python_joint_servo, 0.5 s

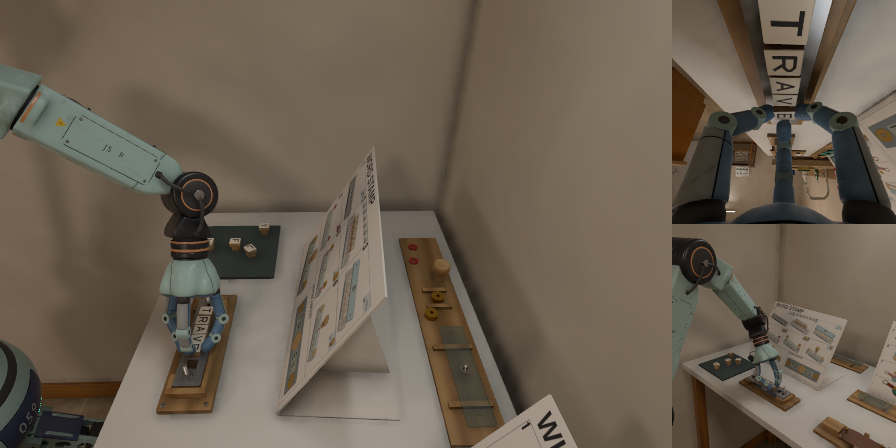R joints -7 11 111 -35 62 65, 393 -75 52, -9 -49 -87, 80 -55 23, 17, tips 0 -20 146, 18 10 146, -7 4 143. Torso joints 147. Base. Camera 547 -558 618, 14 81 -58, 99 -17 1
arm.servo_j([-0.116, 0.185, 1.932, -0.605, 1.078, 1.132])
arm.gripper.move(0.017)
arm.move_thumb(0.000, -0.020, 0.146)
arm.move_index(0.018, 0.010, 0.146)
arm.move_middle(-0.007, 0.004, 0.143)
torso.move(0.147)
base.move(0.000, 0.000, 0.000)

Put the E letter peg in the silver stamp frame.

arm.servo_j([-0.116, 0.184, 1.932, -0.604, 1.078, 1.131])
arm.gripper.move(0.024)
arm.move_thumb(0.000, -0.025, 0.146)
arm.move_index(0.022, 0.013, 0.146)
arm.move_middle(-0.011, 0.006, 0.143)
